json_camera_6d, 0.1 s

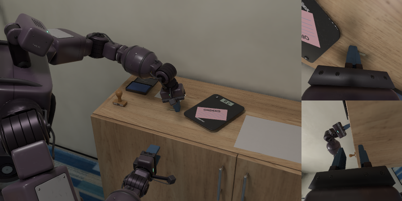R 14 197 1383, 36 -53 77, 4 83 55, 36. L 116 30 1598, 31 81 50, -93 16 32, 0. Camera 940, -5 -83 -56
{"right": {"position": [0.014, 0.197, 1.383], "rotation": [0.931, 0.166, -0.324, 0.043, 0.833, 0.552], "gripper": 0.036}, "left": {"position": [0.116, 0.030, 1.598], "rotation": [-0.181, 0.564, -0.806, -0.934, 0.159, 0.321], "gripper": 0.000}}

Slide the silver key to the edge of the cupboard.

{"right": {"position": [0.015, 0.197, 1.383], "rotation": [0.931, 0.166, -0.324, 0.043, 0.833, 0.552], "gripper": 0.036}, "left": {"position": [0.115, 0.035, 1.597], "rotation": [-0.016, 0.560, -0.829, -0.947, 0.257, 0.192], "gripper": 0.000}}
